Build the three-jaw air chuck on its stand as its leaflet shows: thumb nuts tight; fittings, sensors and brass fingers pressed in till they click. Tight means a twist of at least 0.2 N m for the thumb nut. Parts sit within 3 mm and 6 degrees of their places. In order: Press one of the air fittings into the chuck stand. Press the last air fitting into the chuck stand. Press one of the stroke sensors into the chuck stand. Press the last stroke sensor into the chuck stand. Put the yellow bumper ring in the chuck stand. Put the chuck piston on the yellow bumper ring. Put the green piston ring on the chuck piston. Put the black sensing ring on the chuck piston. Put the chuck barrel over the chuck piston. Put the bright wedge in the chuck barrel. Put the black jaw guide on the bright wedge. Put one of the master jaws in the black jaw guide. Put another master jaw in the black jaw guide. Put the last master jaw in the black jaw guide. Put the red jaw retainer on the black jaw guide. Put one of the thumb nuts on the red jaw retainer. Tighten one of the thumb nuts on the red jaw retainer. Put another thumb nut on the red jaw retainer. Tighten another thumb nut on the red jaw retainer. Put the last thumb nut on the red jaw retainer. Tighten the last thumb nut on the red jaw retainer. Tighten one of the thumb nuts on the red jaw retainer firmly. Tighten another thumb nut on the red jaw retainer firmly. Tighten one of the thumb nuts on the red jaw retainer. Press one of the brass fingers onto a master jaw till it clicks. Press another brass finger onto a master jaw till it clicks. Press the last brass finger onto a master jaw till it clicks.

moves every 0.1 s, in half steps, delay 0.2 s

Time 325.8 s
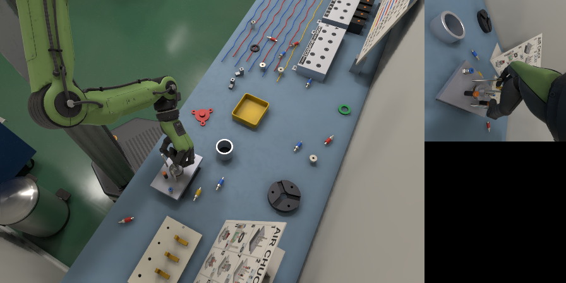C561 R460706345461580454578502437020t517521607i517569607m507543574r490540566e415624341

Ri500501500
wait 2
R499488502500492500500
R499474502500486500500
R499466502500480500500
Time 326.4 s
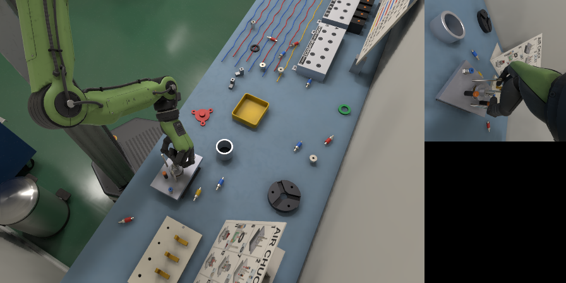C561 R460706345462580454578502438019t517523607i517570608m507543574r490540566e415623340

R499462502500478500500
R497464500500480500500
R499472502500484500500
R499484502500490500500
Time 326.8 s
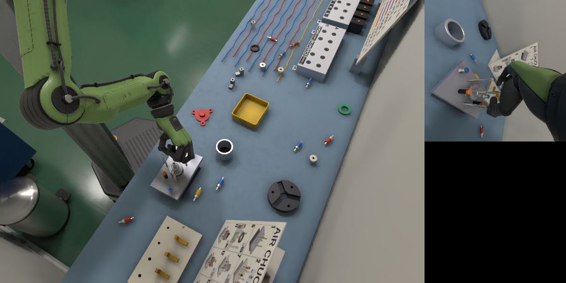C561 R461699345468580450586502448019t517523607i517570608m507543574r490540566e418614336

hold
hold
hold
R521498503498498499500t499492500i499508500
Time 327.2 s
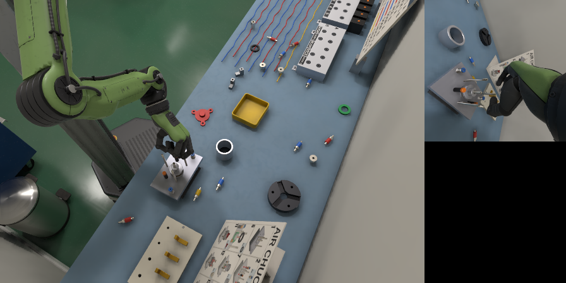C561 R461696345472580447589502455019t517523607i517570608m507543574r490540566e423607333

R546498508497494497500
R570494510495492496500i499507500
R583490511497492495500
R592486510495492493500
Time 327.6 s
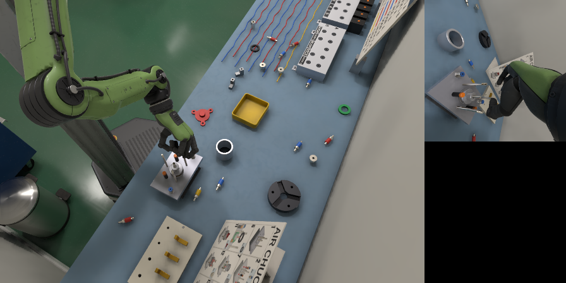C561 R465695346474580446590501457027t516518607i517576608m507543574r490540566e424609334

R596482511495490496500
R597480510495490496500
R598478508497492495500
R600482507498492496500
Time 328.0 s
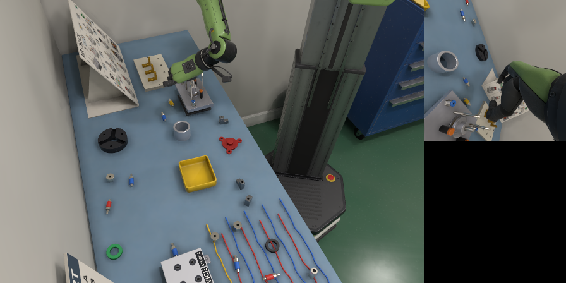C549 R464689477469579553412496453030t516516607i516578608m507543574r490540566e494614526

R438486420498492502500
R438490420498492500500
R438494420498490496500
R442498418498488494500
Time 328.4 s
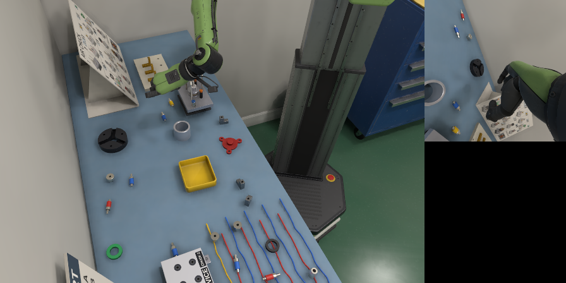C549 R453686462465579551414494450030t516516607i516578608m507543574r490540566e494619519

R446502414498486494500
R452502412498484492500
R458500408496484492500
R466496406496482492500
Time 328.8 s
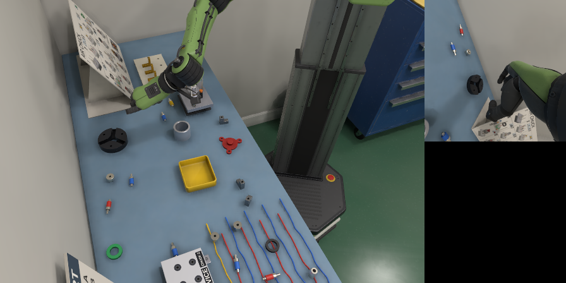C549 R441686445465580548418498443030t516516607i516578608m507543574r490540566e497628505

R472492404496480494500
R480490404496478494500
R486486402496478494500
R492484402496478496500
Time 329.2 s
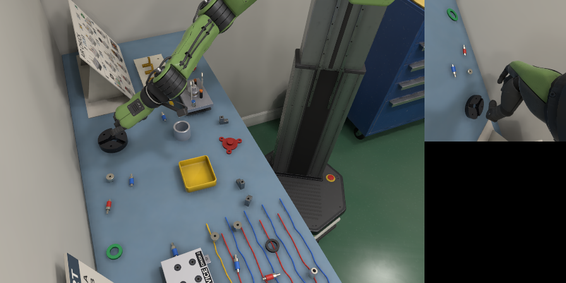C549 R432685422464584541427502432030t516516607i516578608m507543574r490540566e500632482

R496480404496476498500
R502478414496478500500
R504476422496482500500
R506480434496484500500
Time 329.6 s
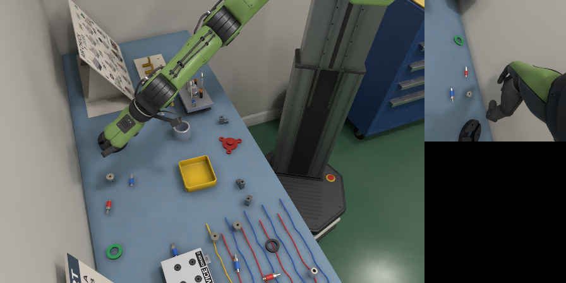C549 R430683404461586534437503422030t516516607i516578608m507543574r490540566e503630468

R506480444496486500500
R508484456498488500500
R506486468498492500500
R504492482
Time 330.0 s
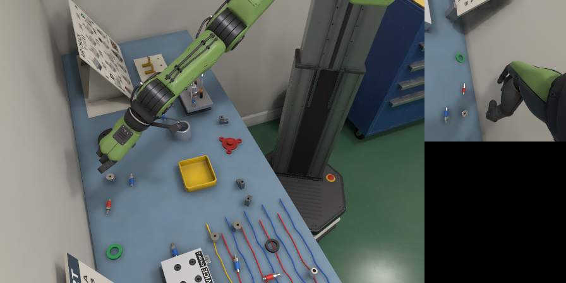C549 R431678389458587527447501415030t516516607i516578608m507543574r490540566e505626456

hold
hold
hold
R500504500
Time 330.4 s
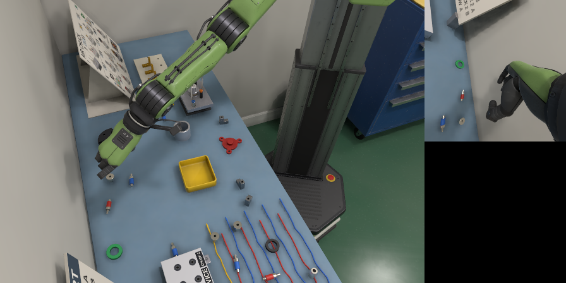C549 R432676384457587525450500413030t516516607i516578608m507543574r490540566e506624453

R500512500e500514502
R500524500e500528502
R500536500e500540502
R500544500e500544500
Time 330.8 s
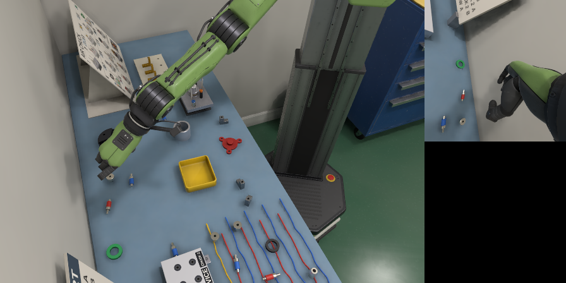C549 R432678384457587525450500413030t516516607i516578608m507543574r490540566e506625453

R500554498e502546498
R500556498e502546498
R502552498e502546500
R502546500500500502500e500546502
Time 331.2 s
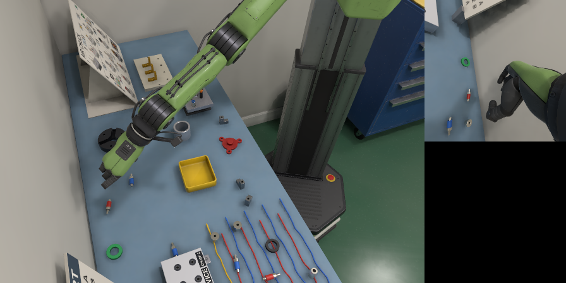C549 R432689384457587525450500413030t516516607i516578608m507543574r490540566e506634453

R500544500e500546502
R500544500e500544500
R500548500e500544500
R500546500e500544500
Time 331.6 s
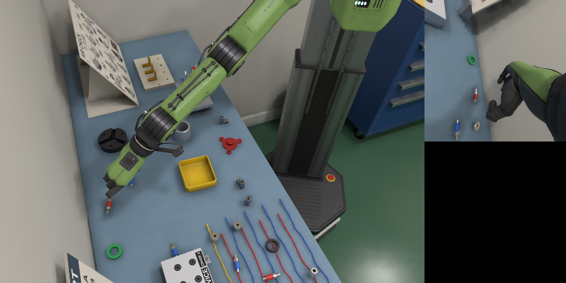C549 R432700384457587524451500413030t516516607i516578608m507543574r490540566e506646453

R500546500e500544500
R502544500e500546500
R502544500e500546500
R500542500e500544500
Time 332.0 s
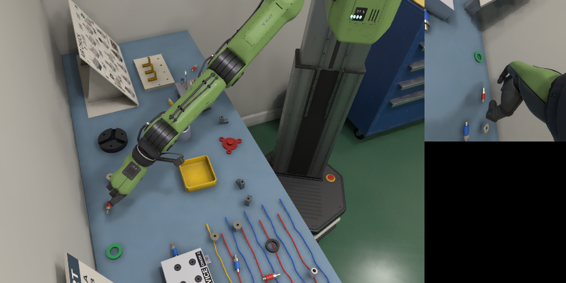C549 R432709384457587524451500413030t516516607i516578608m507543574r490540566e506654453

R500532500e498544502
R500518498e498528502
hold
hold
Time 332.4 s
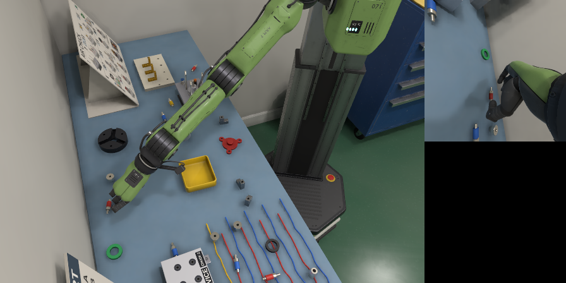C549 R432717384457587525450500413030t516516607i516578608m507543574r490540566e506663453

hold
B506500500
B518500500
B534500500
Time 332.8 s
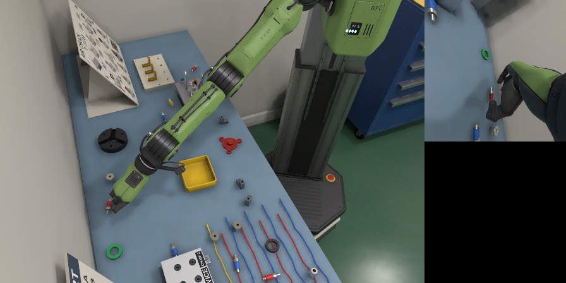C549 R432717384457587525450500413030t516516607i516578608m507543574r490540566e506665453

B547500500
B554500500
B555500500
B549500500
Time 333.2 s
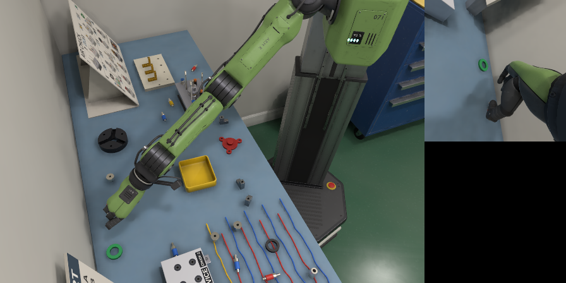C549 R429717369457587524451500413030t516516607i516578608m507543574r490540566e504665441

B537500500
B522500500
hold
R502496508
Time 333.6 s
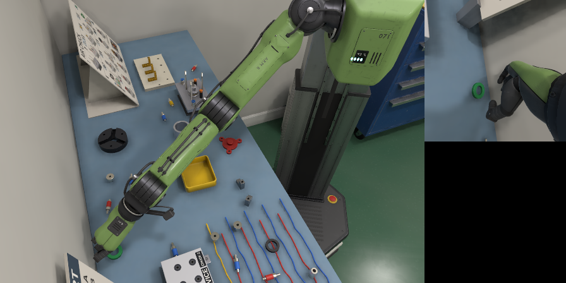C549 R426717350457587525451500413030t516516607i516578608m507543574r490540566e500665420

hold
hold
hold
hold
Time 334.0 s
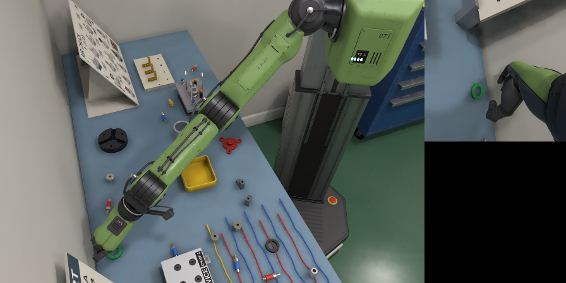C549 R426717350457587524450500413030t516516607i516578608m507543574r490540566e500665419

hold
hold
hold
hold
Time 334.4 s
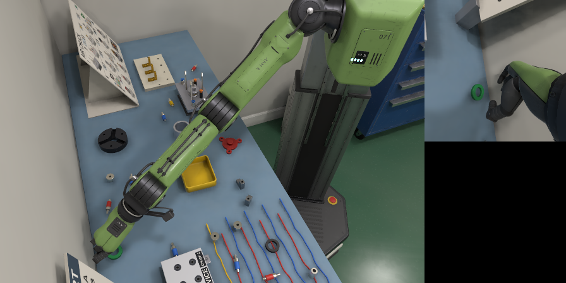C549 R427717350457587525450500413030t516516607i516578608m507543574r490540566e500665419

hold
hold
hold
R502518500500498500500
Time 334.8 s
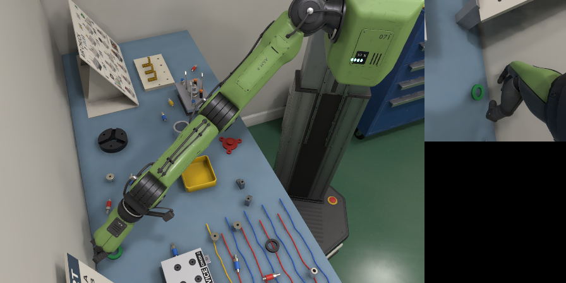C549 R426717350457587525451500413030t516516607i516578608m507543574r490540566e500665419

R502536500500494500500
R504548500500492500500
R502550500500492500500
R500544500500492500500
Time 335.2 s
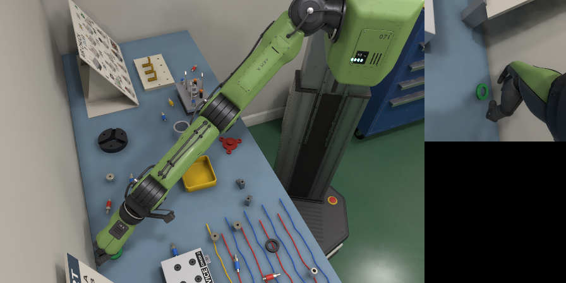C549 R427723350456587523453500412030t516516607i516578608m507543574r490540566e501665418

R500532498500494500500
R502518498
hold
hold
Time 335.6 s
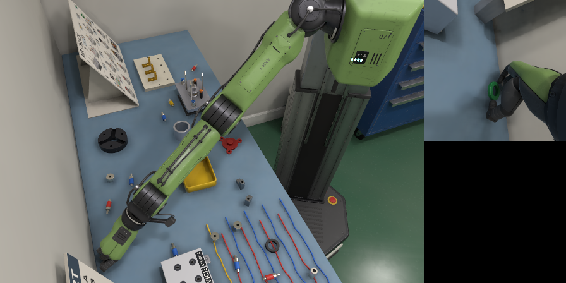C549 R427731350455587522457500410030t516516607i516578608m507543574r490540566e502663414

Rt500503499i500496500
Rt500505499i500495500
hold
Rt501504500i501495500
Rt501503500i501495500
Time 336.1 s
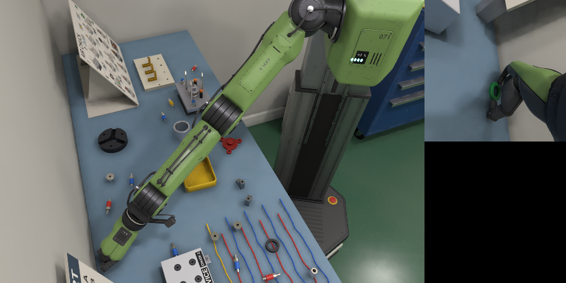C549 R427731350455587522457500410027t516518606i516576608m507543574r490540566e502663414

Rt501500500i500498499m500500499r500500499
Rt500502500i500497499m500500497r500500497
Rt500502499
Rt500504499i501496499m500500497r500500497
Ri500497499m500500497r500500497
Rt500502500i500497500m500500497
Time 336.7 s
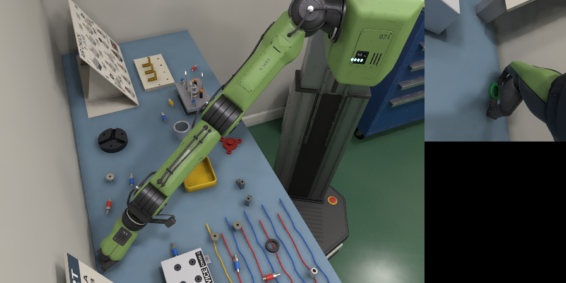C549 R427731350455587522457500410023t516520606i517573607m507543572r490540564e502663414

Rm500500497r500501498
hold
R500498500
R500488500500502500500
R502474500500504500500
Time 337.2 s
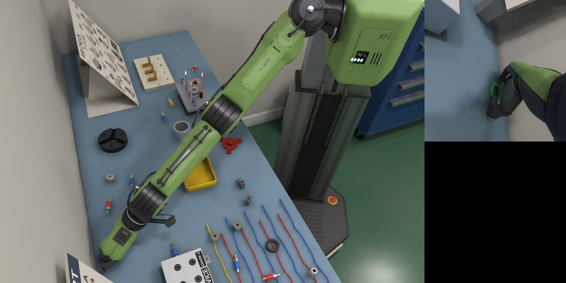C549 R427731350455587522457500410023t516520607i516573608m507544568r490541561e502663414

R510466500500504502500
R522462498
R538464498500498504500
R548464500500496504500
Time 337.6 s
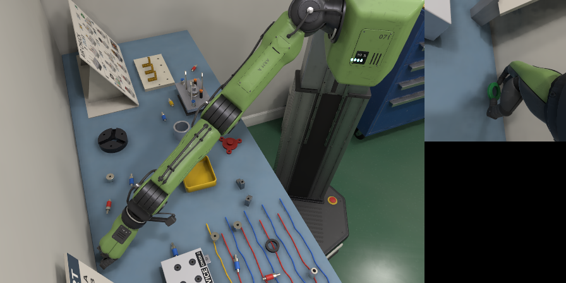C549 R428726349455587522455500411023t516520607i516573608m507543568r490541560e502666417

R556466504500496502500
R562466508500496502500t500503499
R570468514500494502500r500500499
R574468520t501505499i501495499m500501499
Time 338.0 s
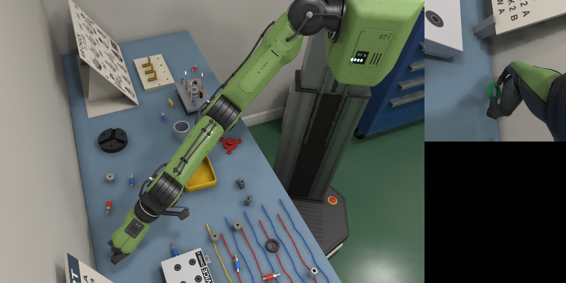C549 R439717350452585521458499409023t516520607i516572608m507543568r490541560e503675429

R578468524502496500500i501495498m500501498r500501498
R584468530502494500500
R586470536500494500500t500505498m500500498r500501498
R586470540500494498500
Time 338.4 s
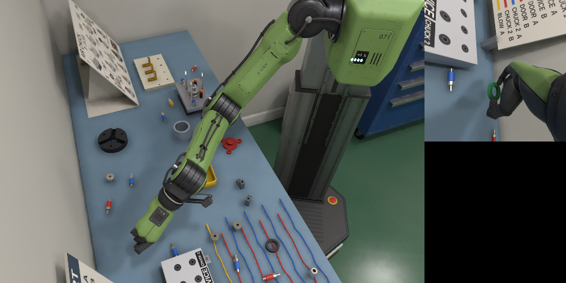C549 R453711354451585519461498408023t516520607i517572608m507544567r490542559e504679437

R584472544
R582474548502496496500
R580474552502494498500
R578474556502494496500
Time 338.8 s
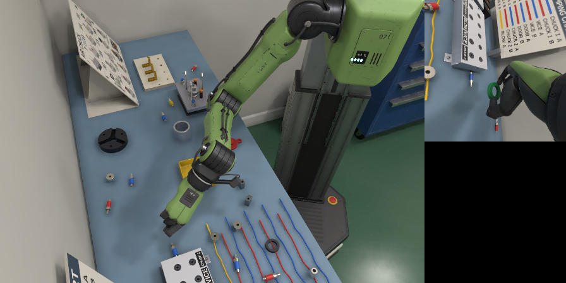C549 R471705362450585517465498406023t516520607i517572607m507544565r490543557e505682448

R574474558500496496500
R572476558500496496500
R562478554502496496500
R554480550502496496500
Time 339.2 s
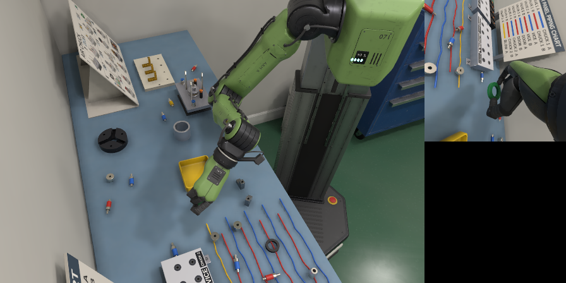C549 R487699374451586515469499405023t516521607i517572607m507544565r490543557e507684457

R546482544
R536486538502498496500
R522492522
Rt500504499i500496500
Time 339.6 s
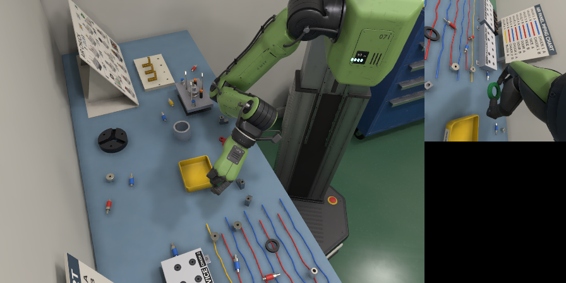C549 R499694385453587513472499404023t516521607i517572607m507544565r490543557e508685464

R500500500500500500500t500503499i500497500m500500501r500500501
Rm500500502r500499502
R500500500
Rm500500502r500499502
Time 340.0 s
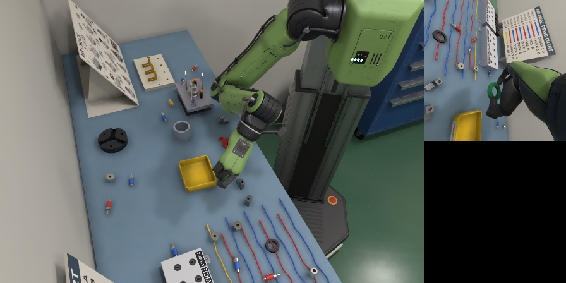C549 R502693388453587514472500404023t516521607i516572608m507544565r490543557e508685466

R502494498e502496498
R500486498e502488498
R500486500e500484500
hold
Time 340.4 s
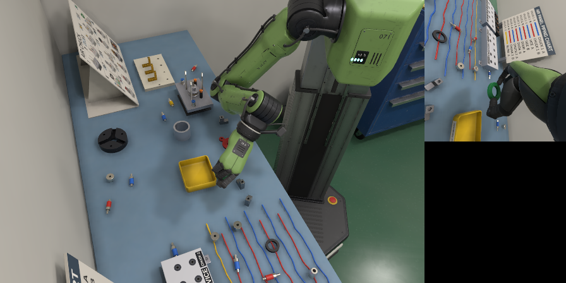C549 R502693388453587514472500404023t516520607i516573608m507544567r490541560e508684465

hold
hold
hold
hold
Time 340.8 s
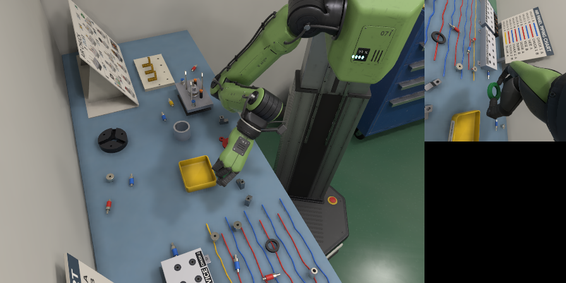C549 R502691388453587514472500404023t516520607i516573608m507544567r490541560e508683466

B493500500
B480500500
B465500501
B453500501
B446500501
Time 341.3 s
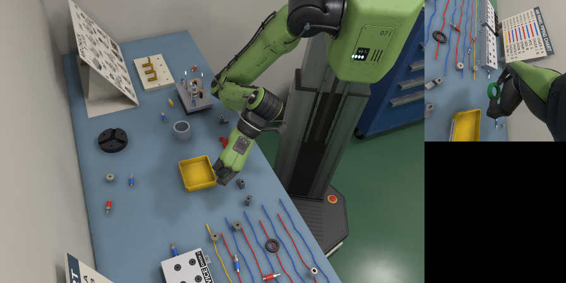C549 R502692390453587514472501404023t516520607i516573608m507544567r490541560e509683469

B445500501
B452500501
B464500500
B480500500
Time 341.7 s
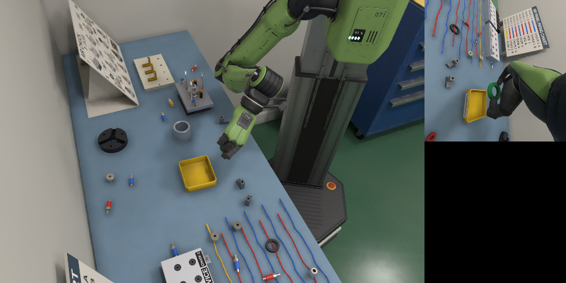C549 R506691416453587513473500404023t516520607i516573608m507544567r490541560e513683495

B493500497
B500500489
B501500476
B501500462
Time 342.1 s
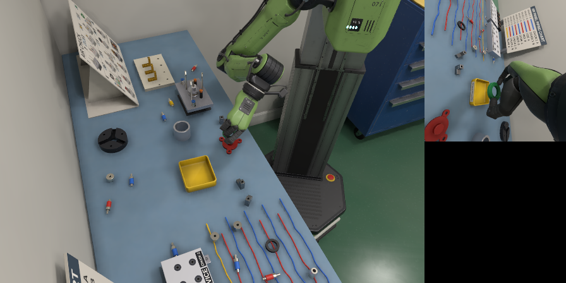C549 R507691423453587513473500404023t516520607i516573608m507544567r490541560e513683500

R500498506 B500500450
B500500441
R500500500 B500500433
R500500500 B500500427
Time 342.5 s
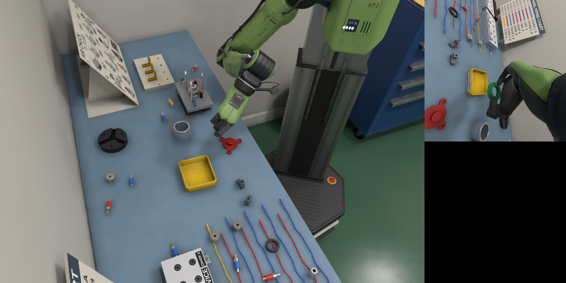C549 R499691433455587518463500407023t516520607i516573608m507544567r490541560e513683509

B500500423
B500500422
B500500422
B500500426
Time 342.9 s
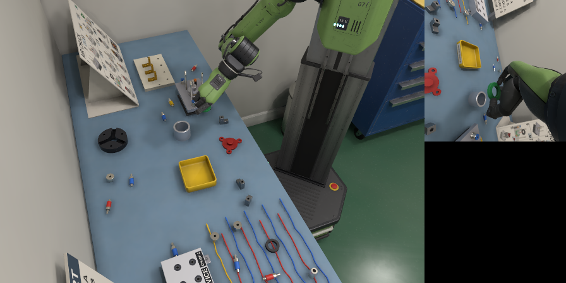C549 R487691457459587527444500417023t516520607i516573608m507544567r490541560e517683529

B500500431
B500500438
B500500448
B500500459
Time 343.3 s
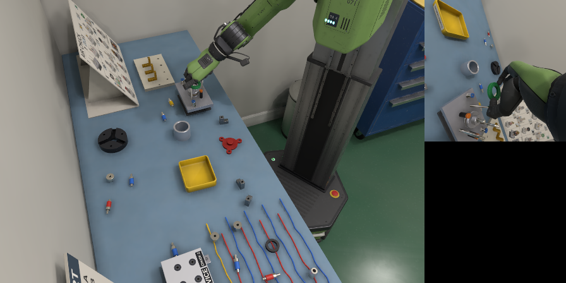C549 R479691488467587536426500433023t516520607i516573608m507544567r490541560e526683552

B500500471
R500500498 B500500483
R500500496
hold
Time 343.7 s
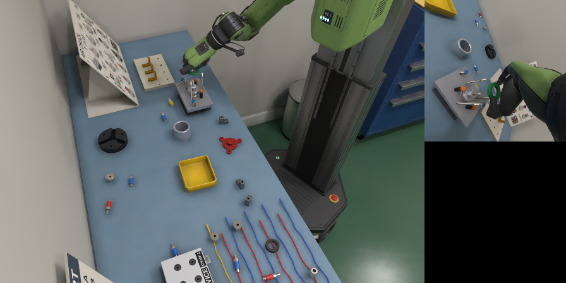C549 R478691501471587539419500441023t516520607i516573608m507544567r490541560e531683559

hold
hold
hold
R500510498500496500500
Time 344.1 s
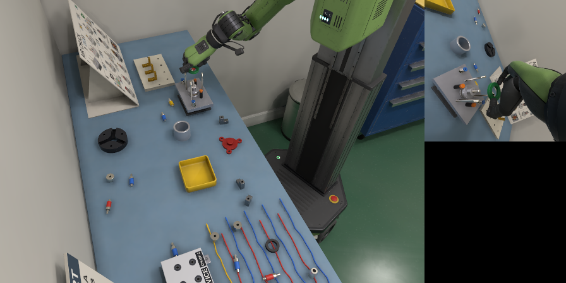C549 R478691502472587540419500442023t516520607i516573608m507544567r490541560e531683559

R500522496500492500500
R502526496500492500500
R502520496500492500500
R502512496
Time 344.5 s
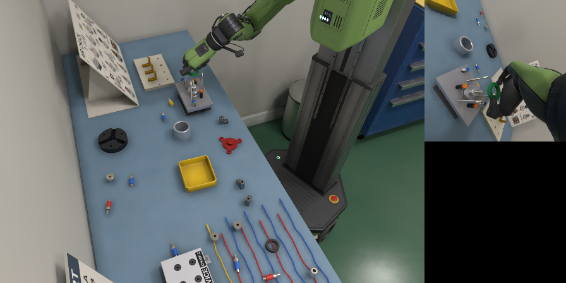C549 R478694502470587539421500439023t516520607i516573608m507544567r490541560e533683560

hold
hold
hold
hold
R500502500
